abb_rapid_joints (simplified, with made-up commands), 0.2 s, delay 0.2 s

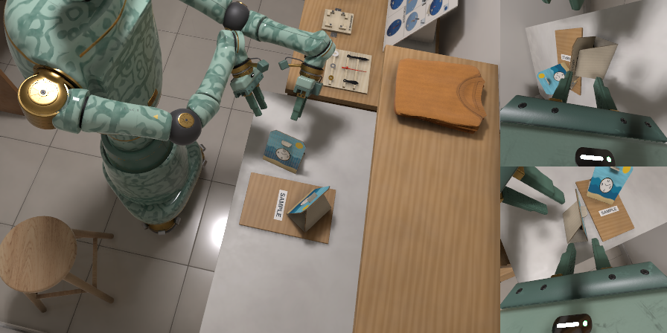R joints 78 -13 -91 80 94 -148 -37, 478 72 959, 58 -35 -73, -9 -92 37, 30. L joints 55 15 -24 64 107 -112 -128, 586 107 935, -1 -70 -71, 9 71 -70, 40. Torso joints 338. Base. Camera 661 -557 2029, -12 38 -92, 94 35 2
T_ROB_R: MoveAbsJ [78.0,-12.9,-91.2,80.0,93.6,-147.5,-36.6], v10, fine, tool0;
T_ROB_R: g_MoveTo 30.4;
T_ROB_L: MoveAbsJ [54.8,14.6,-23.7,63.7,107.2,-111.6,-128.0], v10, fine, tool0;
T_ROB_L: g_MoveTo 40.0;
Set_torso [338.3];
Set_base [0.0,0.0,0.0];

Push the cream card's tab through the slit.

Stop;
